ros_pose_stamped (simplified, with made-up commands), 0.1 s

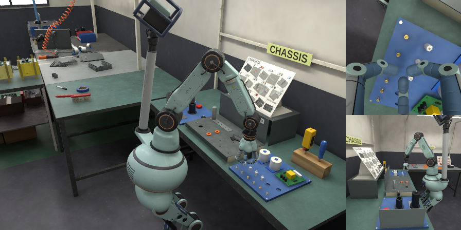R 285 -264 67, 0 2 -100, 100 -9 0, 14, tips 0 -17 132, 12 7 131, -13 7 131. Base. Camera -599 -1187 961, 40 80 -45, 90 -44 0
pose: {position: {x: 0.2854, y: -0.2635, z: 0.0672}, orientation: {x: -0.738, y: -0.675, z: -0.008, w: 0.005}}
gripper: {position: 0.0142}
thumb: {thumb_x: 0.0000, thumb_y: -0.0165, thumb_z: 0.1316}
index: {index_x: 0.0124, index_y: 0.0070, index_z: 0.1311}
middle: {middle_x: -0.0125, middle_y: 0.0073, middle_z: 0.1310}
base: {forward: 0.0000, left: 0.0000, turn_left: 0.000}

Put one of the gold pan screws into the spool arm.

pose: {position: {x: 0.2757, y: -0.2968, z: 0.0461}, orientation: {x: -0.740, y: -0.673, z: -0.004, w: 0.004}}
gripper: {position: 0.0197}
thumb: {thumb_x: 0.0000, thumb_y: -0.0177, thumb_z: 0.1326}
index: {index_x: 0.0160, index_y: 0.0091, index_z: 0.1331}
middle: {middle_x: -0.0158, middle_y: 0.0094, middle_z: 0.1329}
base: {forward: -0.0001, left: 0.0000, turn_left: 0.000}
